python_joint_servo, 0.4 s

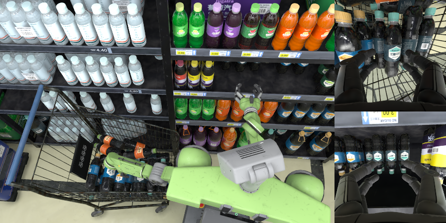R joints -36 -32 86 78 -7 -71 -49, 578 36 1187, 95 19 -25, -19 98 0, 60, tips 18 -38 146, 18 38 146, -18 37 146, -18 -37 146. L joints 84 13 22 44 47 -120 58, 141 576 673, 7 -32 -95, 19 -93 32, 66, tips 18 41 147, 18 -40 146, -18 -41 146, -18 40 147. Torso joints 698. Base. Camera -257 151 2432, 44 17 -88, 27 -96 -5
right.servo_j([-0.620, -0.567, 1.508, 1.366, -0.127, -1.248, -0.863])
right.gripper.move(0.060)
right.move_thumb(0.018, -0.038, 0.146)
right.move_index(0.018, 0.038, 0.146)
right.move_middle(-0.018, 0.037, 0.146)
right.move_ring(-0.018, -0.037, 0.146)
left.servo_j([1.474, 0.232, 0.385, 0.768, 0.815, -2.100, 1.010])
left.gripper.move(0.066)
left.move_thumb(0.018, 0.041, 0.147)
left.move_index(0.018, -0.040, 0.146)
left.move_middle(-0.018, -0.041, 0.146)
left.move_ring(-0.018, 0.040, 0.147)
torso.move(0.698)
base.move(0.000, 0.000, 0.000)

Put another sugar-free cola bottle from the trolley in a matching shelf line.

right.servo_j([-0.620, -0.566, 1.507, 1.365, -0.128, -1.248, -0.862])
right.move_middle(-0.018, 0.038, 0.146)
left.servo_j([1.617, 0.291, 0.286, 0.687, 0.753, -2.057, 0.841])
left.gripper.move(0.068)
left.move_thumb(0.018, 0.042, 0.147)
left.move_index(0.018, -0.042, 0.146)
left.move_middle(-0.018, -0.042, 0.147)
left.move_ring(-0.018, 0.042, 0.147)
